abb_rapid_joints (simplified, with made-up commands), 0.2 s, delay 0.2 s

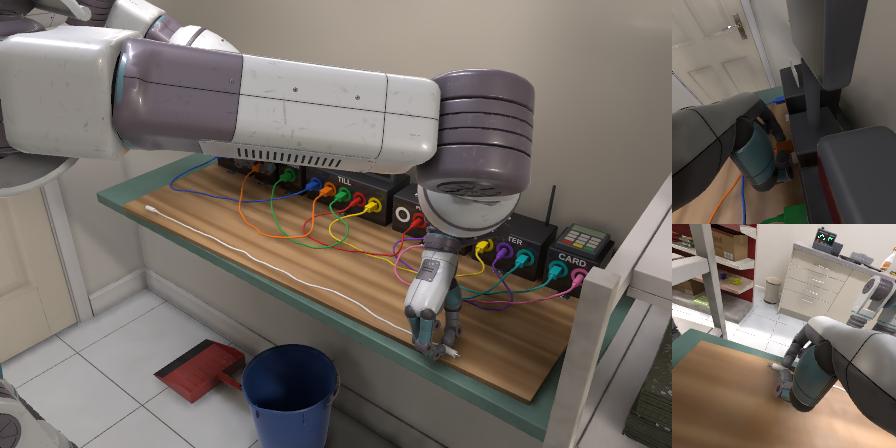R joints 92 53 -121 86 -80 91 41, 501 -472 11, -4 -28 -96, -100 7 2, 0, tips 25 44 133, 28 68 136, 9 56 78. L joints 97 24 -123 84 -115 90 -5, 737 218 57, 30 8 -95, 19 -98 -2, 6, tips 23 -37 133, 27 -72 136, 9 -56 79. Torso joints 557. Base. Camera -223 -839 730, 66 55 -51, 64 -77 0
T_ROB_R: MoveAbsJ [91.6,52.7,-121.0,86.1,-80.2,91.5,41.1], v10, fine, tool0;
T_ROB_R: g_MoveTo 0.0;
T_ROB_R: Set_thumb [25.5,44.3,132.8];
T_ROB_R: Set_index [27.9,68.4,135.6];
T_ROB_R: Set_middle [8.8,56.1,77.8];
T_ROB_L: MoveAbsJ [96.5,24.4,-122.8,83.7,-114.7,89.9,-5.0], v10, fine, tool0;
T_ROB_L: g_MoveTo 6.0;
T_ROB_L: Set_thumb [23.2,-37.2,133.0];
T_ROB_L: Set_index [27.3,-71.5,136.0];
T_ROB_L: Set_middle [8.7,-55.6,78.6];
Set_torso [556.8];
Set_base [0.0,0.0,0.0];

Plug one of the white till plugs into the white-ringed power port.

T_ROB_R: MoveAbsJ [91.5,52.5,-121.0,85.8,-80.2,91.5,41.0], v10, fine, tool0;
T_ROB_R: g_MoveTo 0.2;
T_ROB_R: Set_thumb [27.5,61.3,123.8];
T_ROB_R: Set_index [30.6,51.3,124.5];
T_ROB_R: Set_middle [8.8,56.1,78.8];
T_ROB_L: MoveAbsJ [96.3,24.1,-122.6,82.5,-114.5,89.6,-5.9], v30, fine, tool0;
T_ROB_L: g_MoveTo 0.0;
T_ROB_L: Set_thumb [28.4,-61.1,121.0];
T_ROB_L: Set_index [32.5,-46.5,118.0];
T_ROB_L: Set_middle [8.7,-55.6,78.7];
Set_base [0.2,0.0,0.0];
